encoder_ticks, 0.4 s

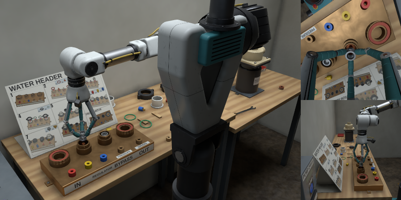R joints 69 11 -91 104 69 -90 63, 457 115 130, 0 0 -100, 86 51 0, 23, tips 0 -18 199, 15 8 199, -16 9 199. Torso joints 500. Base. Camera -439 560 787, 67 -58 -47, -65 -76 1
2837,2174,1010,3236,2831,1022,2763,23,0,-18,199,15,8,199,-16,9,199,500,0,0,2048

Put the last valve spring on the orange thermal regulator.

2815,2169,997,3207,2815,1045,2745,8,0,-14,198,8,5,197,-10,6,197,500,0,0,2048
